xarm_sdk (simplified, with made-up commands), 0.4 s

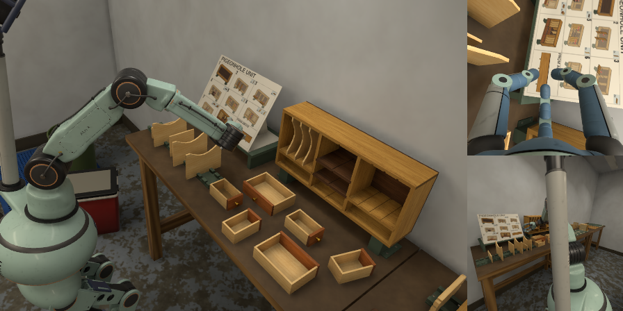R 590 -217 189, 69 57 -44, 70 -38 61, 23, tips 0 -19 147, 17 10 146, -16 10 146. Base. Camera -356 -1050 943, 62 54 -57, 68 -73 6
arm.set_servo_cartesian([589.9, -217.3, 188.8, 126.0, -41.5, 104.0])
arm.set_gripper_position(136)
arm.move_thumb(0.0, -19.4, 146.6)
arm.move_index(16.8, 9.7, 146.5)
arm.move_middle(-16.5, 9.8, 146.4)
base.move(0.0, 0.0, 0.0)

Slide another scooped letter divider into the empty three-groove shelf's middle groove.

arm.set_servo_cartesian([573.9, -141.7, 183.2, 136.5, -28.8, 115.3])
arm.set_gripper_position(138)
arm.move_thumb(0.0, -19.9, 146.5)
arm.move_index(17.2, 9.8, 146.0)
arm.move_middle(-16.5, 9.3, 146.5)
